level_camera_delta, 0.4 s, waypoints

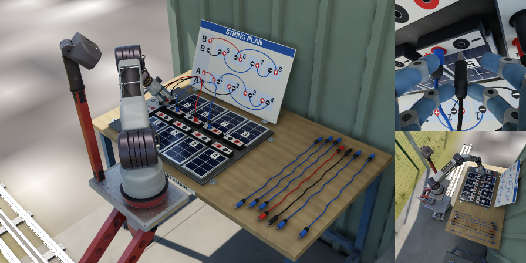R -218 1163 1924, 56 80 20, -34 1 94, 43, tips 18 -29 147, 18 30 147, -18 15 145, -18 -14 145. Camera 1267, -3 58 81, 100 6 0

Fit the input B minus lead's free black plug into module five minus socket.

R497513500500500500499t500500500i500500500m500481491r500519491
